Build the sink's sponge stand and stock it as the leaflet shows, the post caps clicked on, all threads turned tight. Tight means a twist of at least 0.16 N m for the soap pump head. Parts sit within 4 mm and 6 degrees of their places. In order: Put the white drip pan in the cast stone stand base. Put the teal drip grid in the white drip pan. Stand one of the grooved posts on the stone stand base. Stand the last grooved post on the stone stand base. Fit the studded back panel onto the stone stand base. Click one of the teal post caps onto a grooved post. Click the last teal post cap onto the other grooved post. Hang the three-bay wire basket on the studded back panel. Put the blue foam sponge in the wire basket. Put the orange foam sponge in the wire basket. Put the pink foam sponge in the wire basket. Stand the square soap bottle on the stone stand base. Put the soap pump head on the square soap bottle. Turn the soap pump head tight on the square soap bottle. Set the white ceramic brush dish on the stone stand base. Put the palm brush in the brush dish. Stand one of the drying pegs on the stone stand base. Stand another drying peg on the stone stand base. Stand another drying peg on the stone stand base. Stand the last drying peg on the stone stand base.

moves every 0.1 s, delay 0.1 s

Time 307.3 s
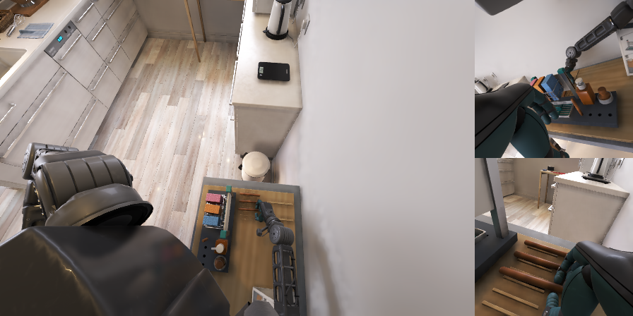C567 R523718264461592502511503599009t518530606i518563608m506544574r490540566e533645153 L413661214520598506418520447052t515487625i523419626m507420625r490460566e369604287

hold
R500501500
hold
R500501500
R500502500
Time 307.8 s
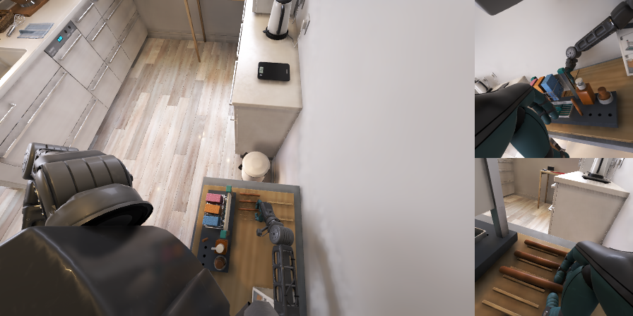C567 R523718264462592502511503599009t518530606i518563608m506544574r490540566e533645153 L413661214520598506418520447052t515487625i523419626m507420625r490460566e369604287

Rt500503500i500496500
R500501500t500505500i501495500
Ri501495500
Rt500503500i501495500
Rt500502500i499500500
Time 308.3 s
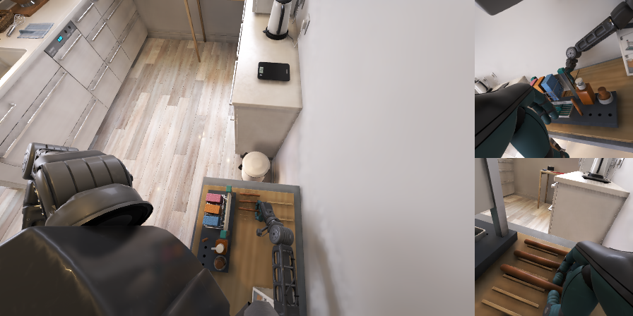C567 R523719264462592502511503599002t518534606i519558608m506544574r490540566e533645153 L413661214520598506418520447052t515487625i523419626m507420625r490460566e369604287

R500500500t500498500i500499499
Rt500500499i500497498m500500499r500500499
R500501500t500502498i501494497m500500497r500500497
Ri501495498
R500502499t501504498i501495498m500500497r500500497
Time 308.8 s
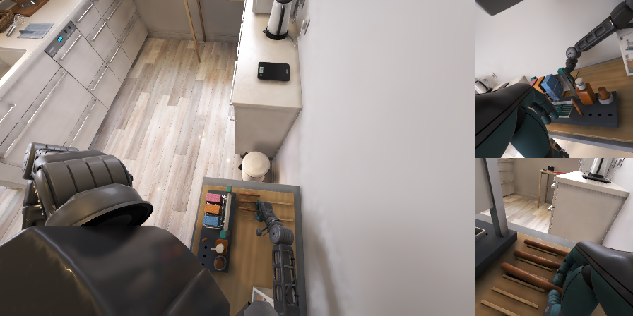C567 R523719264462592502511503599001t518534606i519557607m507544572r490540564e533645154 L413661214520598506418520447052t515487625i523419626m507420625r490460566e369604286

Rm500500497r500500497
Rt500503499m500500497
Rm500500497r500500497
Rm500500497
Rm500500497r500501497
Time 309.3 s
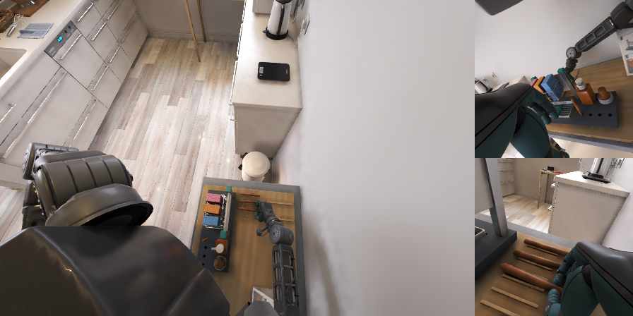C567 R523719264462592502511503599000t518535605i519557607m507544567r490540559e533645154 L413661214520598506418520447052t515487625i523419626m507420625r490460566e369604286

hold
Rm500500497
R500499500r500501499
R499487499501500498500
R497472499503500495500
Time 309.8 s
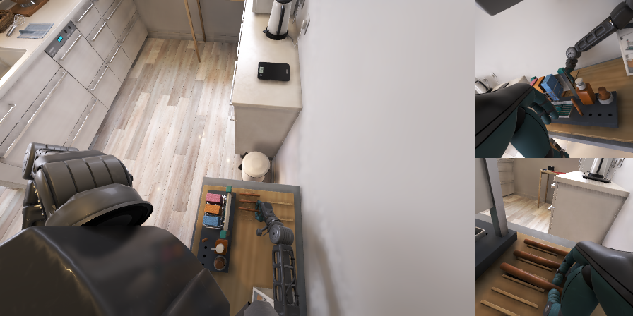C567 R523718264462592501511503599001t518535606i519556608m507544563r490542557e533645154 L413661214520598506418520447052t515487625i523419626m507420625r490460566e369604286

R493460498507498488500m500501499r499501499
R489454496511495480500
R487453495513493474500
R487456494514492471500
R488459495514493471500
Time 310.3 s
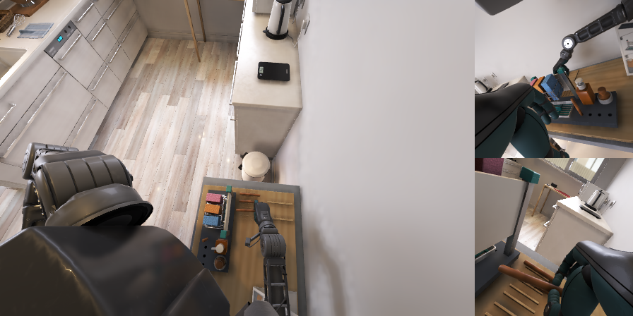C567 R521699263487598514503487599001t518535606i519556608m507545562r489543556e527644142 L413661214520598506418520447052t515487625i523419626m507420625r490460566e369604287

R488462495513494472500
R487465497512495473500
R486466499512495473500
R486467500512496474500
R486467502512496475500
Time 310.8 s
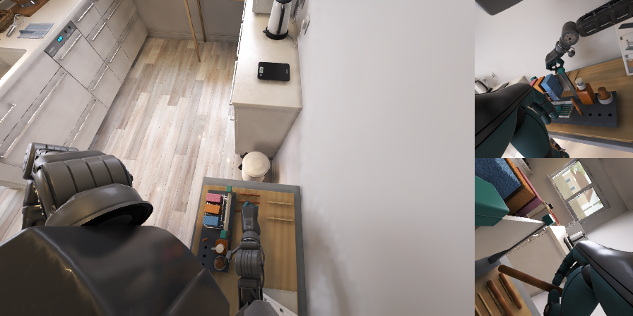C567 R515677261537584539478467592001t518535606i519556608m507545562r489543556e512641131 L413661214520598506418520447052t515487625i523419626m507420625r490460566e369604287

R485466503512495475500
R485463504513493474500
R484460503514491473500
R482457503515489472500
R476457503515486474500
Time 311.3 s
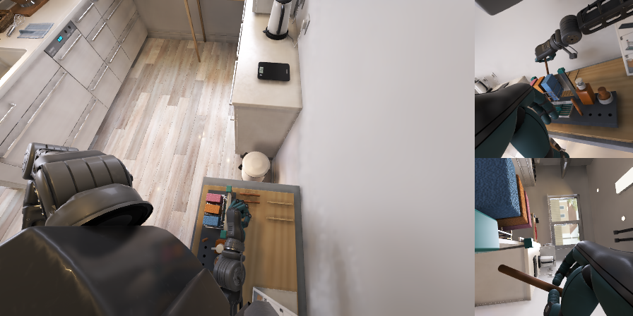C567 R508656264562548562451463579001t518535606i519556608m507545562r489543556e496635125 L413661214520598506418520447052t515487625i523419626m507420625r490460566e369604287

R467459502515482478500
R459465497515479485500e477484491
R453472492514478491500e490488489
R450487485508480496500
R449502479502481500500
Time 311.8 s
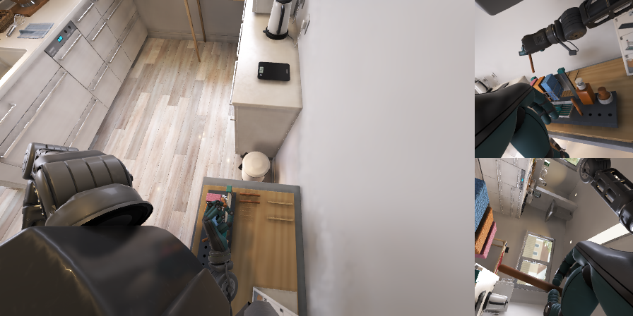C567 R487636263546511588419465547001t518535606i519556608m507545562r489543556e484627120 L413661214520598506418520447052t515487625i523419626m507420625r490460566e369604287

R452514472496482502500
R457521468493483502500e531497482
R468530465490485499500e534496483
R477538463487487496500
R485543463486489493500
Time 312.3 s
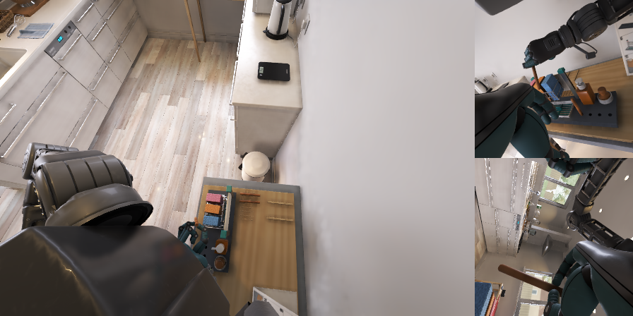C567 R465645249520520596409467526001t518535606i519556608m507545562r489543556e498625111 L413661214520598506418520447052t515487625i523420626m507420625r490460566e369604287

R489544463487491492500
R491545464487492490500
R495546465486493487500
R500544474487495484500
R505543485489497482500
